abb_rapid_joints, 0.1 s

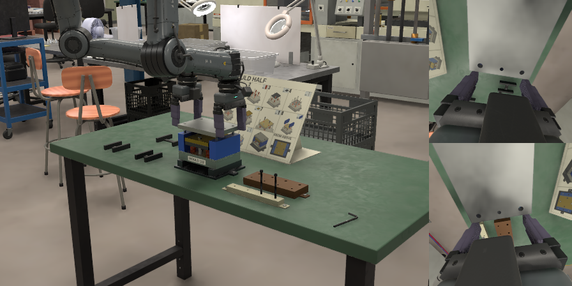R joints -15 8 -5 101 -35 -84 -48, 318 -218 150, 0 -5 -100, 100 0 0, 94. L joints 2 1 -46 85 -3 -88 -41, 317 -21 153, -1 5 -100, -100 0 1, 93. Torso joints 766. Base. Camera -977 -1343 622, 70 65 -29, 67 -74 -2
T_ROB_R: MoveAbsJ [-15.1,7.7,-5.4,100.5,-34.8,-84.1,-48.1], vmax, fine, tool0;
T_ROB_R: g_MoveTo 94.0;
T_ROB_L: MoveAbsJ [1.8,0.6,-45.8,84.7,-3.3,-88.0,-40.9], vmax, fine, tool0;
T_ROB_L: g_MoveTo 93.5;
Set_torso [766.1];
Set_base [0.0,0.0,0.0];

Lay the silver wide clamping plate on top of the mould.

T_ROB_R: MoveAbsJ [-14.9,6.4,-5.8,99.4,-35.0,-82.3,-48.2], vmax, fine, tool0;
T_ROB_L: MoveAbsJ [1.5,-0.9,-45.3,83.7,-3.5,-85.2,-40.9], vmax, fine, tool0;
T_ROB_L: g_MoveTo 93.7;
